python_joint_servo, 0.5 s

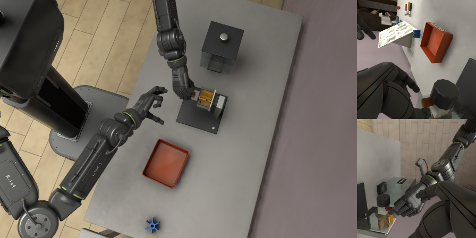R joints 62 47 -84 124 37 -28 -25, 463 5 268, 71 28 -64, -26 96 14, 81, tips 13 -11 103, 20 89 104, 5 90 105, -9 33 56, -18 32 50. L joints 76 51 -105 109 41 -20 -17, 529 109 185, 64 0 -77, 1 100 0, 18, tips 13 -18 104, 13 -61 105, 5 -36 63, -8 -34 56, -18 -33 50. Torso joints 843. Base. Camera 601 -261 1251, -8 24 -97, 95 30 0
right.servo_j([1.075, 0.816, -1.459, 2.171, 0.651, -0.484, -0.435])
right.gripper.move(0.081)
right.move_thumb(0.013, -0.011, 0.103)
right.move_index(0.020, 0.089, 0.104)
right.move_middle(0.005, 0.090, 0.105)
right.move_ring(-0.009, 0.033, 0.056)
right.move_little(-0.018, 0.032, 0.050)
left.servo_j([1.320, 0.894, -1.828, 1.907, 0.713, -0.349, -0.298])
left.gripper.move(0.018)
left.move_thumb(0.013, -0.018, 0.104)
left.move_index(0.013, -0.061, 0.105)
left.move_middle(0.005, -0.036, 0.063)
left.move_ring(-0.008, -0.034, 0.056)
left.move_little(-0.018, -0.033, 0.050)
torso.move(0.843)
base.move(0.000, 0.000, 0.000)

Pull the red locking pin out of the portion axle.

right.move_thumb(0.013, -0.010, 0.103)
left.servo_j([1.304, 0.871, -1.838, 1.857, 0.716, -0.316, -0.311])
left.gripper.move(0.017)
left.move_thumb(0.013, -0.020, 0.104)
left.move_index(0.013, -0.060, 0.105)
left.move_middle(0.005, -0.036, 0.062)
left.move_little(-0.018, -0.033, 0.051)
